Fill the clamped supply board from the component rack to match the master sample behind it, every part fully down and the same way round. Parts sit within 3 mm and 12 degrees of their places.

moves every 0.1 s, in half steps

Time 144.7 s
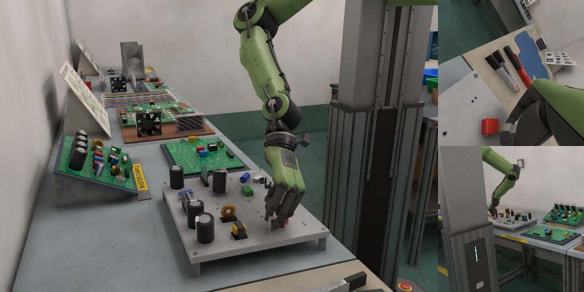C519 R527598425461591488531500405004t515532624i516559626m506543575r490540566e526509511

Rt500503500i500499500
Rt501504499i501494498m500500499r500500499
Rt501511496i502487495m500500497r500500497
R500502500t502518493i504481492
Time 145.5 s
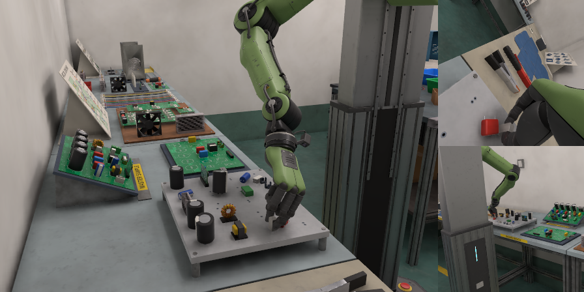C519 R527598424461591487531500405001t514534623i518557625m506543569r490540561e526509511

Rt503517494m500500497r500500497
hold
Rt504518494m500500497r500501497
hold
R501496502m500500497
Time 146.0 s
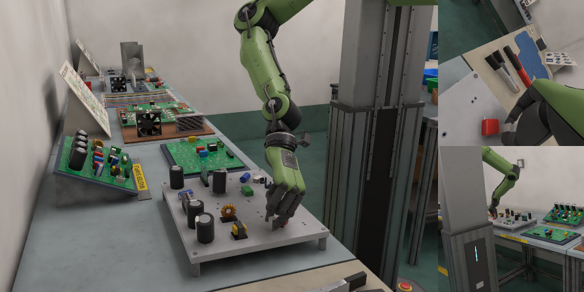C519 R527598424461591487531500405001t515534624i518557625m506544565r490541557e526509511

R501494502t505518494m500501498r500501499
R500490500
R500488500
R501486502
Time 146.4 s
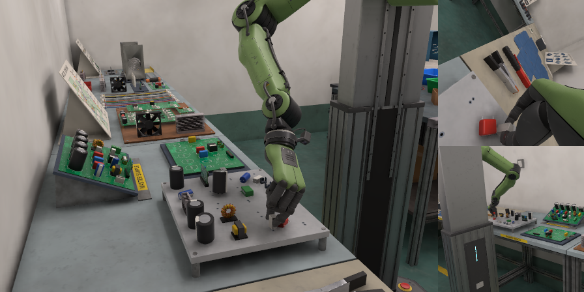C519 R527596424462591488531500405002t516534624i518557625m506544563r490542556e525507510

R501488502501500497500
R500488500
R499488498
R500488500
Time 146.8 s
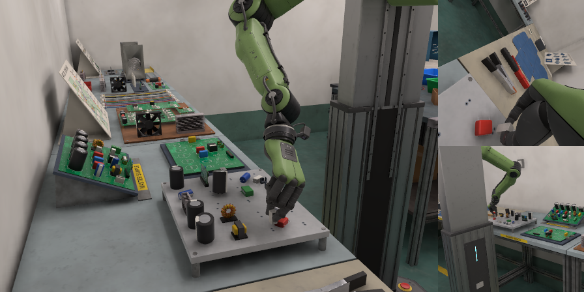C519 R527594425463592488531500405002t516534624i518557625m506544563r490542556e523504509

R500488500
R500486500501500497500
R500486500
R500488500
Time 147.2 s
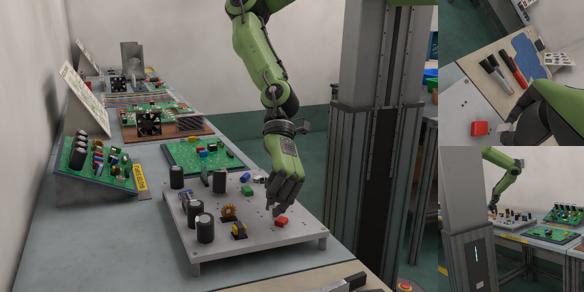C519 R527591425464592489531500405002t516534624i518557625m506544563r490542556e520500508

hold
hold
R494496502500494500500
R488494502501486502500
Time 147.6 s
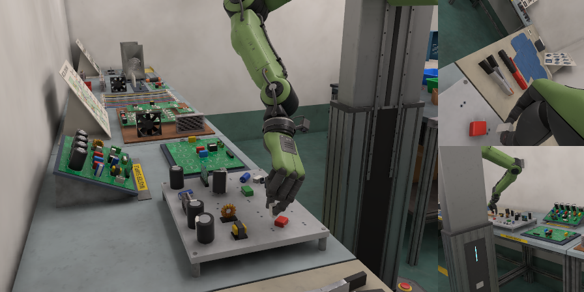C519 R527590425464593488532501405002t516534624i518557625m506544563r490542556e519498507

R482494504500478500500
R480494509501472497500
R484494514502472495500
R488496519504474492500
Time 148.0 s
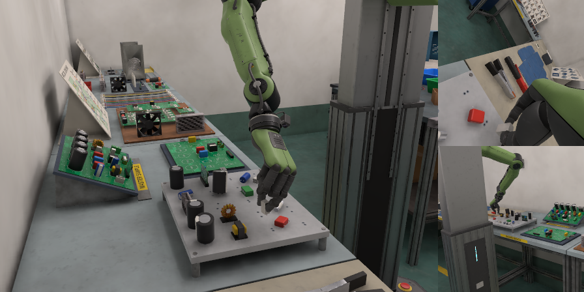C519 R523589426468593483549501413002t517534624i518557625m506544563r490542556e515491504

R491498524503476490500
R493500528505478490500
R490502533504480488500
R490502537504482488500
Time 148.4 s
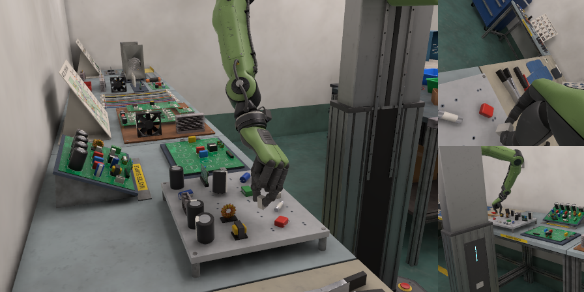C519 R522589432478596481562499422002t517534624i518557625m506544563r490542556e513485502

R485500537505484490500
R490498525504490492500
hold
hold
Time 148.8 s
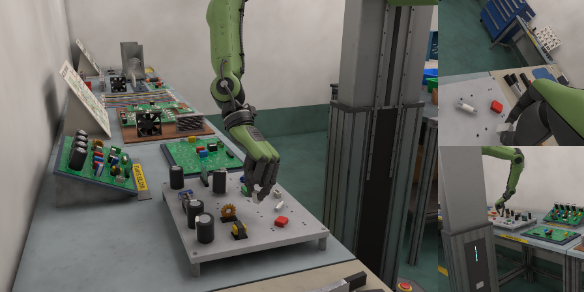C519 R520590437485597482568497427002t517534624i518557625m506544563r490542556e513483502

hold
R497502510500498500500
R489502518501494497500
R478502529501490496500
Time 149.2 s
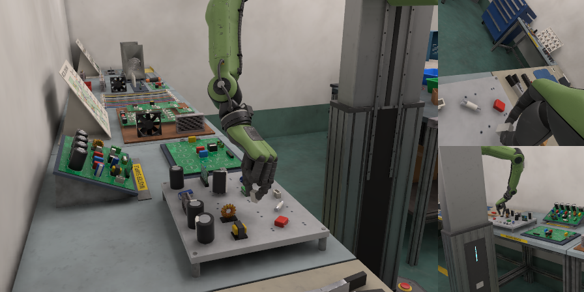C519 R519590439486597482570497429002t517534624i518557625m506544563r490542556e513483502

R468500535501488497500
R459498535499488498500
R455494530500488500500
R455490528500488500500
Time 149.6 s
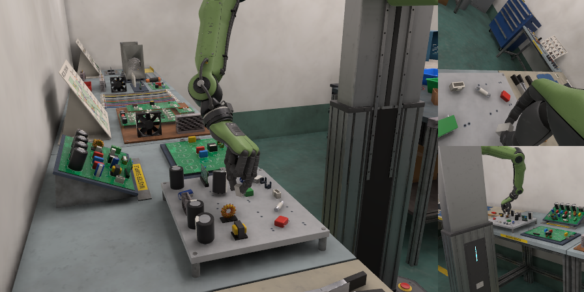C519 R510589446489597481576496435002t517534624i518557625m506544563r490542556e512482503

R455488524499488503500
R456486520499490503500
R456484520499492503500
R455482522499492503500t504518493m500501499r500501500
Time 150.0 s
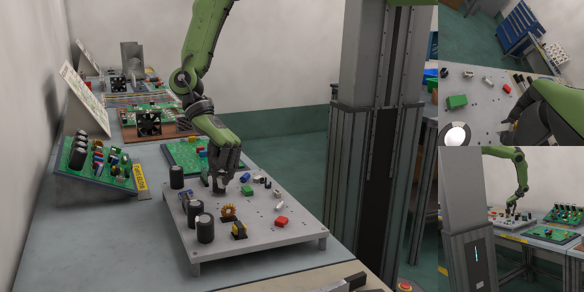C519 R501586451489597479581496441002t517534624i518557625m506545563r490542556e512481503

R454482525497492503500
R457482530496492501500
R462482537498492501500
R465480544499492498500
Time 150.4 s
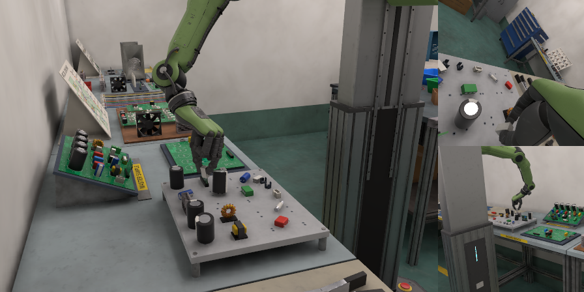C519 R492582457490597476584496446002t519534624i518557625m506545562r490543556e512481503

R470480548499492496500
R480482558497494492500
R488484563497494491500
R498488566497496491500
